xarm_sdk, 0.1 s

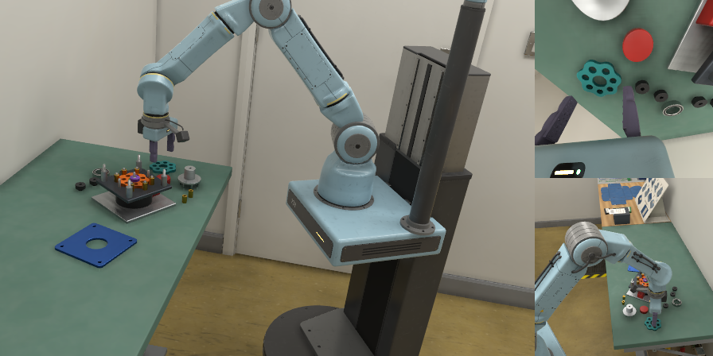R 560 -119 50, 0 0 -100, 67 74 0, 72. Base. Camera 825 1254 692, -35 -83 -44, -93 34 11
arm.set_servo_cartesian([560.1, -118.8, 50.4, -180.0, 0.0, 137.7])
arm.set_gripper_position(850)
base.move(0.0, 0.0, 0.0)

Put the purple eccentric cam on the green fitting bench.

arm.set_servo_cartesian([573.3, -93.3, 91.8, -180.0, 0.0, 138.9])
arm.set_gripper_position(378)
base.move(0.2, -0.1, 0.0)
